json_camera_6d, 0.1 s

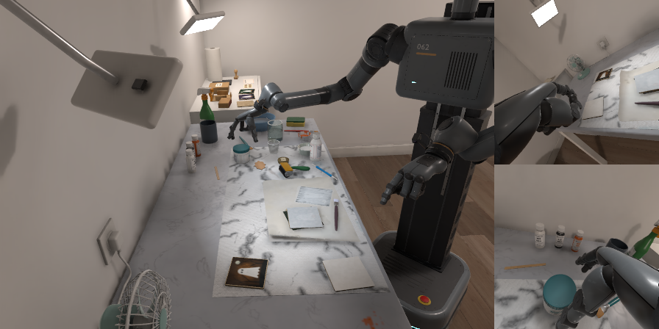R -18 -114 1426, -10 98 17, -90 -16 41, 96, tips 17 -13 122, 29 106 124, 6 100 125, -13 40 66. L 400 95 870, -21 93 30, 80 -1 60, 0, tips 35 -78 94, 30 -110 121, 6 -40 65, -13 -38 59. Camera 661, -6 -88 -47
{"right": {"position": [-0.018, -0.114, 1.426], "rotation": [-0.430, 0.110, -0.896, -0.898, -0.161, 0.411], "gripper": 0.096, "thumb": [0.017, -0.013, 0.122], "index": [0.029, 0.106, 0.124], "middle": [0.006, 0.100, 0.125], "ring": [-0.013, 0.040, 0.066]}, "left": {"position": [0.400, 0.095, 0.870], "rotation": [-0.562, -0.364, 0.743, 0.800, -0.012, 0.599], "gripper": 0.000, "thumb": [0.035, -0.078, 0.094], "index": [0.030, -0.110, 0.121], "middle": [0.006, -0.040, 0.065], "ring": [-0.013, -0.038, 0.059]}}

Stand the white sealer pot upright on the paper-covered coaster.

{"right": {"position": [-0.018, -0.114, 1.426], "rotation": [-0.430, 0.110, -0.896, -0.898, -0.161, 0.411], "gripper": 0.096, "thumb": [0.017, -0.013, 0.122], "index": [0.029, 0.106, 0.123], "middle": [0.006, 0.106, 0.125], "ring": [-0.013, 0.040, 0.067]}, "left": {"position": [0.400, 0.095, 0.870], "rotation": [-0.562, -0.364, 0.743, 0.800, -0.012, 0.599], "gripper": 0.000, "thumb": [0.035, -0.078, 0.094], "index": [0.030, -0.110, 0.120], "middle": [0.006, -0.040, 0.065], "ring": [-0.013, -0.038, 0.059]}}
